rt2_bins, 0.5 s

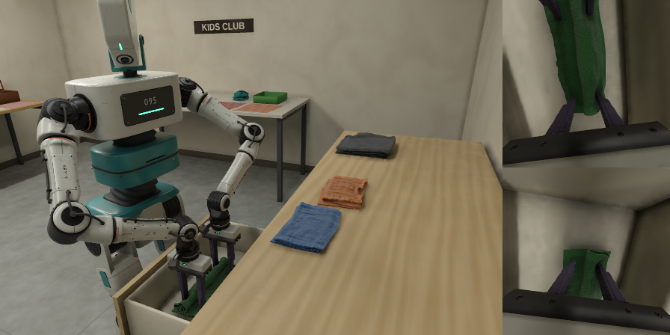R 369 -115 655, 0 0 -100, -99 -16 0, 52. L 340 69 654, 0 0 -100, -99 -17 0, 52. Base. Camera 1034 -721 1436, -54 76 -36, 82 57 -3

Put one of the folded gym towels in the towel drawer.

0 128 128 126 128 128 128 152 128 128 126 128 128 128 152 128 128 128
